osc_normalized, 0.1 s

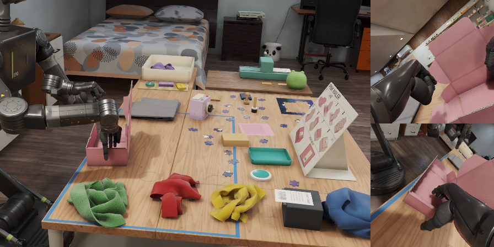R 528 -199 801, 0 0 -100, -27 96 0, 90, tips 15 -6 124, 21 100 125, 4 99 125, -13 100 122, -27 98 106. L 435 17 908, 66 12 -74, -72 -19 -67, 0, tips 21 -44 80, 18 -48 124, 7 -44 75, -10 -40 66, -23 -39 60. Base. Camera 1050 -1658 1523, -14 92 -37, 98 17 4

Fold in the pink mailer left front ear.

[-0.001, 0.006, 0.055, 0.000, -0.001, -0.024, -0.88, 0.000, 0.000, 0.000, 0.000, 0.000, 0.000, 0.000, 0.000, 0.000, 0.000, 0.000, 0.000, 0.000, 0.000, 0.000, 0.000, 0.000, 0.000, 0.000, 0.000, 0.000, 1.00, 0.000, 0.000, 0.000, 0.000, 0.000, 0.000, 0.000, 0.000, 0.000, 0.000, 0.000, 0.000, 0.000, 0.000, 0.000, 0.000, 0.000, 0.000]
